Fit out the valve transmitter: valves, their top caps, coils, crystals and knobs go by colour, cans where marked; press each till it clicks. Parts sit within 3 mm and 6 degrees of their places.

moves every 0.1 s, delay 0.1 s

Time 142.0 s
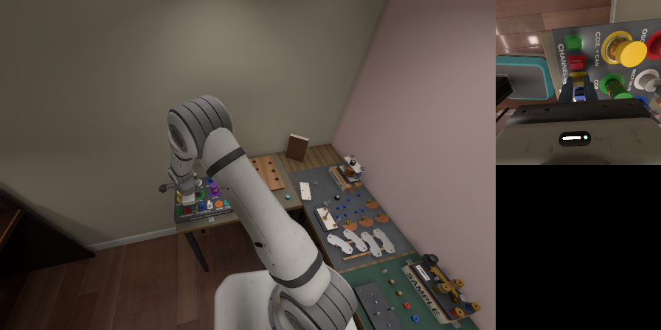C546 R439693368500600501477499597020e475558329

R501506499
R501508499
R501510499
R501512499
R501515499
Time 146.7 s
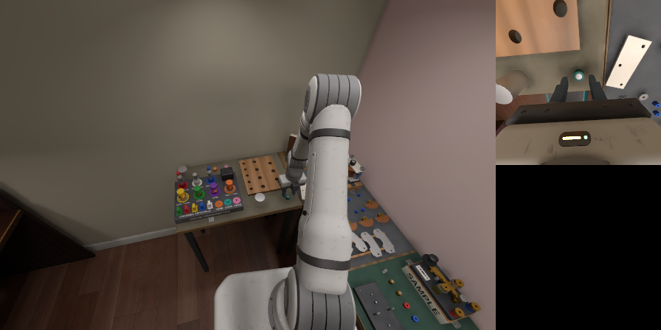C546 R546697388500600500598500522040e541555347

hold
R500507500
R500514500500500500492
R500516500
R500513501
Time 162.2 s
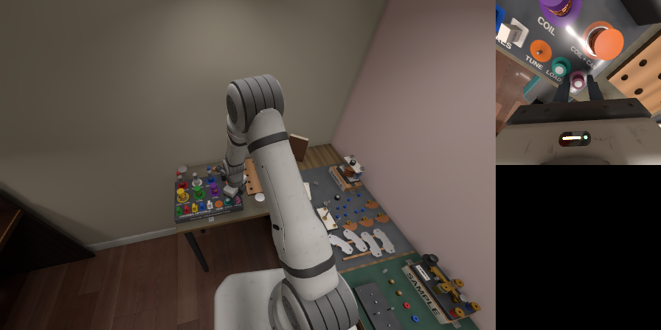C546 R485694379500600500553500585032e501551339

R496465508500503500500
R490462517500506500503
R483466529500507500500
R478475538500507500505
R475485543500507500500
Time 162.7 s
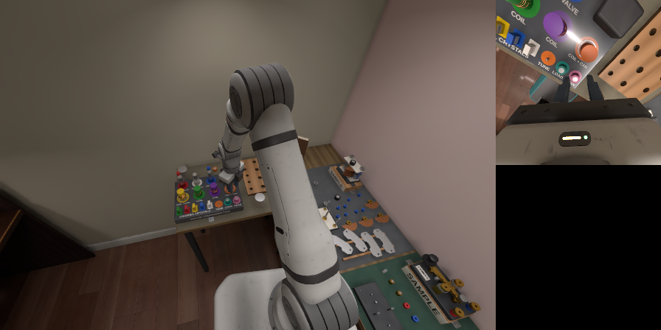C546 R481678386500600500559500580034e503545334

R475491542500507500500
R479495535500506500500
R483498529500505501500
R483500528501505501500
R482502531501505500504
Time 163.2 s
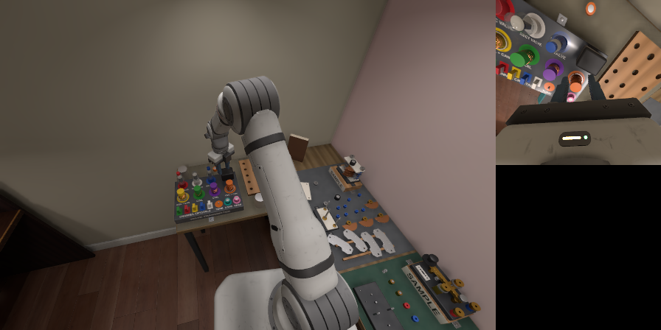C546 R469673408500600500569500572037e498556342

R478507537500506500500
R476513542500507500500
R477523540500507500500
R479531535501507500500
R485538525501507501500
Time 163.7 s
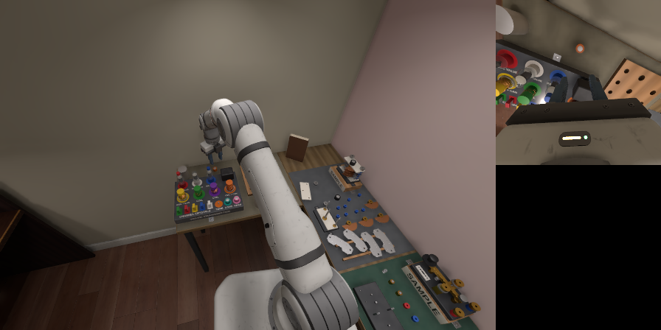C546 R457680427500600499577500564041e491581354

R490540516501506501500
R495533508
R498523503501501500500
R500511500
hold
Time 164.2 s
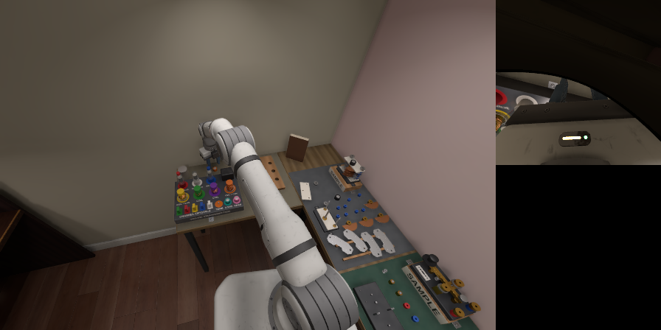C546 R453697434500600500581500558041e489596358

hold
hold
R500507500
R500514500500500500490
R500517500
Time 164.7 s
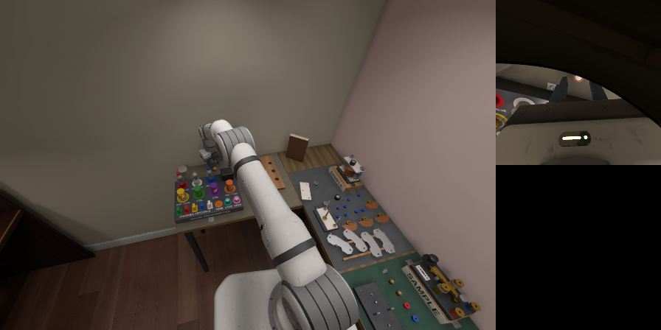C546 R453699434500600500581500558041e488598359

R500513500
R500507500
hold
hold
R500499499500500500469
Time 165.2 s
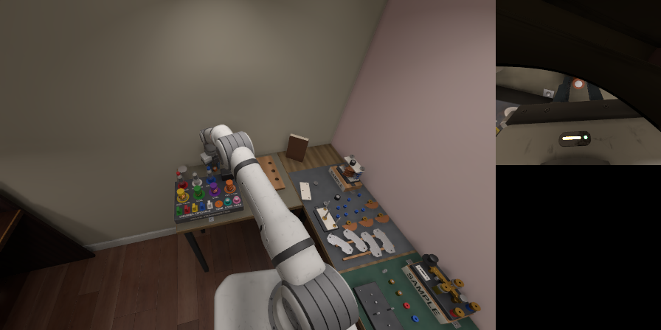C546 R453704434500600500581500558031e488601359

hold
hold
hold
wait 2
R500488500500499500500
R501475499500498500500
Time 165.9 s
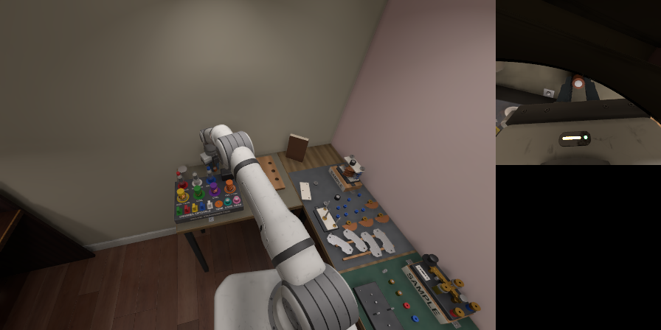C546 R453703433500600500581500558023e488600359

R501462497500497500500
R502455493500495500500
R502450488500494500500
R504450481499493500500
R505455472499493500500
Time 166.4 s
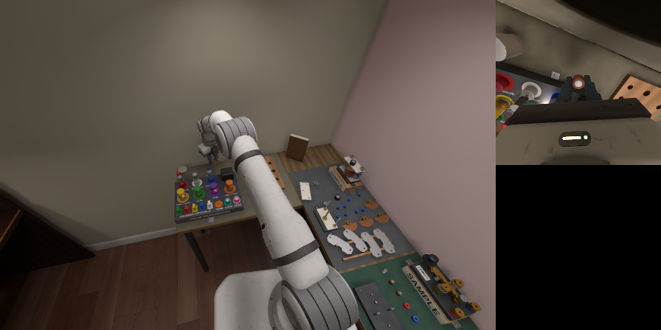C546 R454681430500600501576500565023e490578353

R507462465500494500500
R508471458500494500500
R509480456499494499500
R508490461499495499500
R507496467499496500500
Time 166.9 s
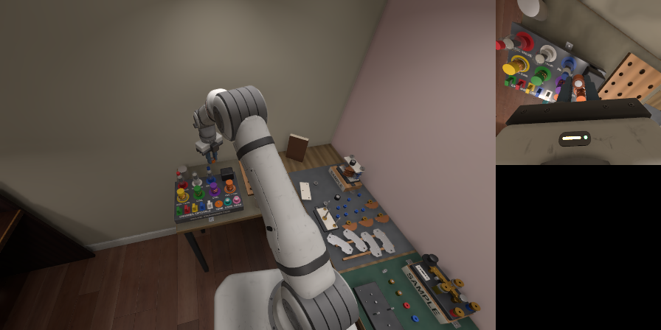C546 R458665410500600501568500573023e494554339

R507499468499496500500
R507501466500496500500
R508506460500495500500
R509513455500494500500
R509523456500494500500
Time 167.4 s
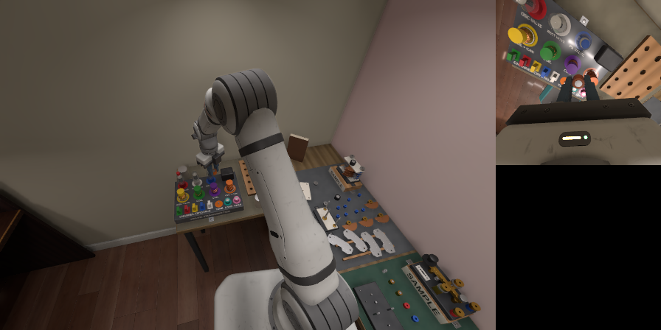C546 R462666390500600500562500579023e496544329

R508531461500494500500
R505538472499494500500
R503540483499495500500
R502533492
R501521497500499500500
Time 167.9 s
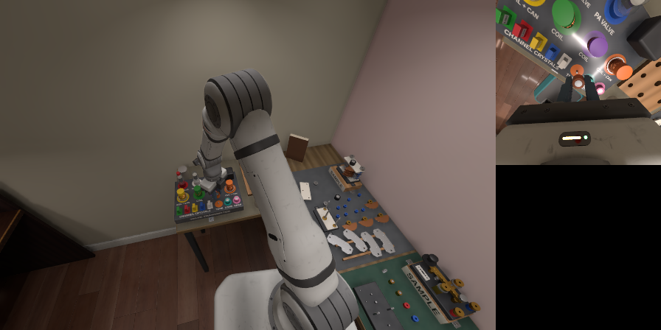C546 R465683375500600500554500584023e492547331

R500510499
hold
hold
hold
hold
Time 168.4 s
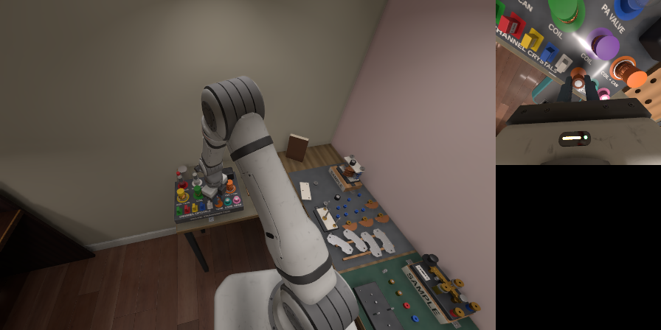C546 R465689374500600500553500585023e490551333

hold
R500502500
R500504500
R500505500
R500504500
R500504500
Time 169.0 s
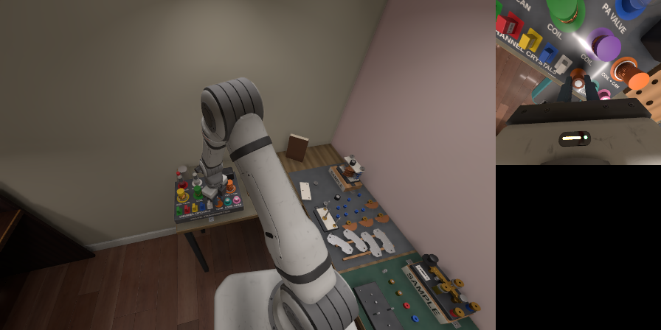C546 R465691374500600500553500585023e490552334

R500505500
R500506500
R500505500
R500504500
R500504500
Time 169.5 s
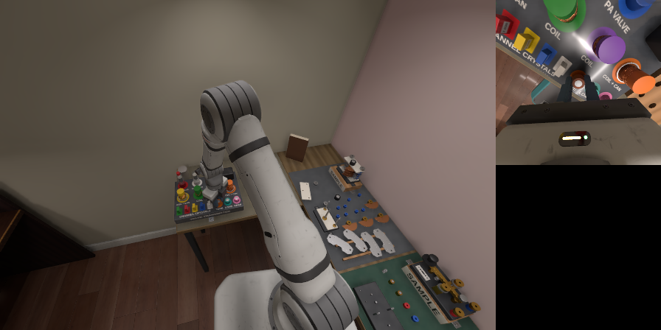C546 R465693374500600500553500585023e489554335

R501505500
R501506499
R501509499
R501511499
R501513499
